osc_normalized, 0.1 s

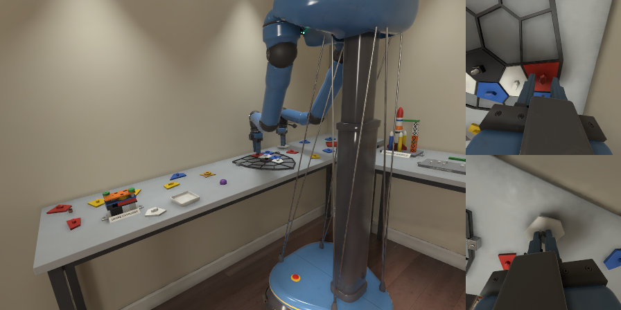R 584 -296 33, 0 0 -100, 54 -84 0, 12. L 555 -27 41, 0 0 -100, 96 -27 0, 34. Base. Camera -644 957 445, 80 -53 -26, -57 -82 -8

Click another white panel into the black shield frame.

[-0.013, 0.046, 0.059, 0.000, -0.001, 0.054, 1.00, -0.009, 0.080, 0.050, -0.001, -0.001, -0.095, 0.28, 0.000, 0.000, 0.000]
